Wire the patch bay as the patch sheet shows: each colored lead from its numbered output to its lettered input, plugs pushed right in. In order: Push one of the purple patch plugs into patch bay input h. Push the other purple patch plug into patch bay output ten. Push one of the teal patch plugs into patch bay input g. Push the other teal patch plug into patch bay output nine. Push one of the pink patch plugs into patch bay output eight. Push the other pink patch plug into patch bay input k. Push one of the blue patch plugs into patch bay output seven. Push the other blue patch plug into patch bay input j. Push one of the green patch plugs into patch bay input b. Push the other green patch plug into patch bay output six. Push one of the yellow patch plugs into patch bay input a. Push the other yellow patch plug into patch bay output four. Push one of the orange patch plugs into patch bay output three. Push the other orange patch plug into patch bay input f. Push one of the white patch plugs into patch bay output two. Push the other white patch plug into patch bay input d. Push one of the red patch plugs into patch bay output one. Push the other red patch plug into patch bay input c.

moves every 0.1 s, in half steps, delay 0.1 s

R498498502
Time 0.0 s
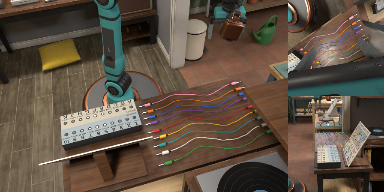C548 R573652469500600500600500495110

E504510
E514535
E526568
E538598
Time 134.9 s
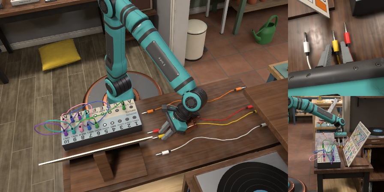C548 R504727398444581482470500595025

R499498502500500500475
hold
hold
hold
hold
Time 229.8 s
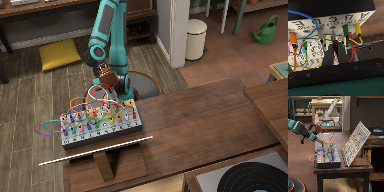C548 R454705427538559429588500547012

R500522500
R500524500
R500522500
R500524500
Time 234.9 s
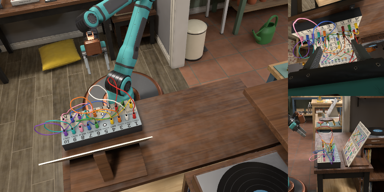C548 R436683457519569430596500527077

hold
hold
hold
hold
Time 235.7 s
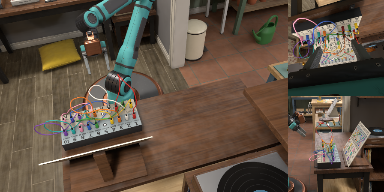C548 R436683457519569430596500527077

hold
hold
hold
hold
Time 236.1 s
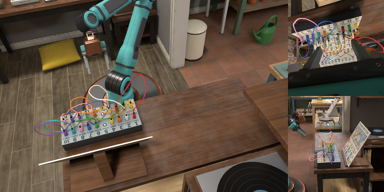C548 R436683457519569430596500527077

done
